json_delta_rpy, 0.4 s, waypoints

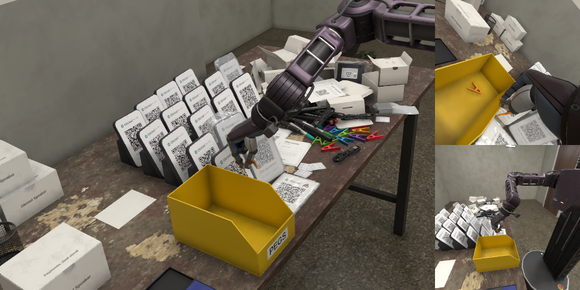R 515 65 932, 0 -1 -100, 97 23 0, 0, tips 13 32 104, 14 44 105, 6 37 56, -8 34 50, -18 34 46. Camera -38 801 1521, 56 -66 -50, -80 -60 -10

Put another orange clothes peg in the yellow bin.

{"arm": {"position": {"x": 4.1, "y": 62.2, "z": -61.5}, "rotation": {"roll": 0.3, "pitch": -0.1, "yaw": 0.8}, "thumb": {"thumb_x": 0.8, "thumb_y": 5.4, "thumb_z": -1.4}, "index": {"index_x": 0.8, "index_y": -5.1, "index_z": -2.0}, "middle": {"middle_x": 0.0, "middle_y": 0.0, "middle_z": -0.1}, "ring": {"ring_x": -0.1, "ring_y": 0.1, "ring_z": -0.3}, "little": {"little_x": 0.2, "little_y": 0.0, "little_z": 0.1}}}
